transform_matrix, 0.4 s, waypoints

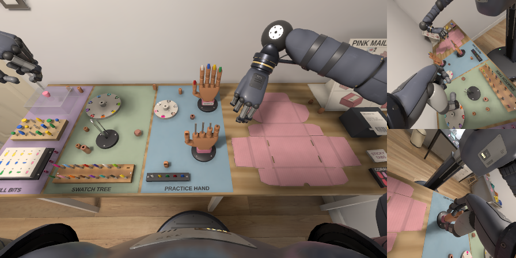R 448 -159 189, 2 15 -99, -93 37 4, 23, tips 15 28 124, 24 66 125, 6 66 125, -10 40 66, -22 40 59. L 440 409 323, 0 0 -100, -9 100 0, 14, tips 17 -26 106, 17 -68 108, 7 -44 74, -10 -40 66, -21 -39 60. Base. Head 0 56. Camera 122 0 591, 56 0 -83, 0 -100 0
right matrix: -0.371 -0.928 0.020 0.448 -0.917 0.370 0.152 -0.159 -0.149 0.038 -0.988 0.189; gripper: 0.023; thumb: 0.015 0.028 0.124; index: 0.024 0.066 0.125; middle: 0.006 0.066 0.125; ring: -0.010 0.040 0.066; little: -0.022 0.040 0.059
left matrix: -0.996 -0.088 0.003 0.440 -0.088 0.996 -0.003 0.409 -0.003 -0.003 -1.000 0.323; gripper: 0.014; thumb: 0.017 -0.026 0.106; index: 0.017 -0.068 0.108; middle: 0.007 -0.044 0.074; ring: -0.010 -0.040 0.066; little: -0.021 -0.039 0.060
base: 0.000 0.000 0.000
head: -0.002 0.978

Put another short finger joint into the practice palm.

right matrix: -0.815 -0.570 0.106 0.494 -0.560 0.821 0.109 -0.273 -0.150 0.029 -0.988 0.171; gripper: 0.025; middle: 0.006 0.067 0.125; ring: -0.010 0.041 0.066; little: -0.021 0.040 0.059
left matrix: -0.996 -0.088 0.004 0.440 -0.088 0.996 -0.002 0.409 -0.004 -0.003 -1.000 0.323; gripper: 0.015; thumb: 0.017 -0.027 0.106
